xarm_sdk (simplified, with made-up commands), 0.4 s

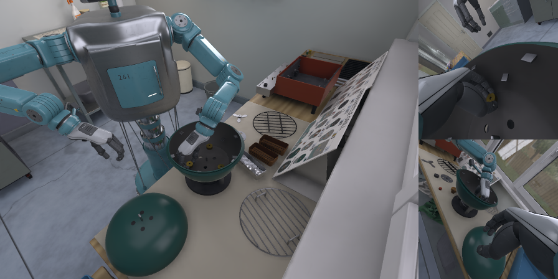R 479 -139 1003, 6 8 -99, 54 84 10, 33, tips 15 23 124, 23 71 125, 7 71 125. L 524 99 901, 0 -5 -100, -33 94 -5, 17, tips 16 -33 123, 24 -64 125, 6 -65 125. Base. Camera 1033 8 1492, -69 23 -68, 36 93 -5
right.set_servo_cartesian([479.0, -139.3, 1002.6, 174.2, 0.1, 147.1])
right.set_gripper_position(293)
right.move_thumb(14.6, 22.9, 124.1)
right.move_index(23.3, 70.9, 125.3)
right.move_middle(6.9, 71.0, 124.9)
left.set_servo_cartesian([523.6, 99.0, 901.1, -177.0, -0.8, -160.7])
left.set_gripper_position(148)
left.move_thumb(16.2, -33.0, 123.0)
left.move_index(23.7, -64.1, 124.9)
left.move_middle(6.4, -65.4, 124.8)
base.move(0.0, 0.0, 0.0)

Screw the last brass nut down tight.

right.set_servo_cartesian([479.3, -139.2, 1002.5, 174.2, 0.1, 147.1])
right.set_gripper_position(290)
right.move_thumb(14.7, 22.8, 124.1)
right.move_index(23.3, 71.2, 125.3)
right.move_middle(6.9, 71.1, 124.8)
left.set_servo_cartesian([524.7, 97.9, 901.5, -177.0, 1.2, -200.1])
left.set_gripper_position(26)
left.move_thumb(16.2, -36.2, 122.5)
left.move_index(23.3, -62.4, 124.3)
left.move_middle(6.4, -63.7, 124.3)
base.move(0.0, 0.1, 0.0)
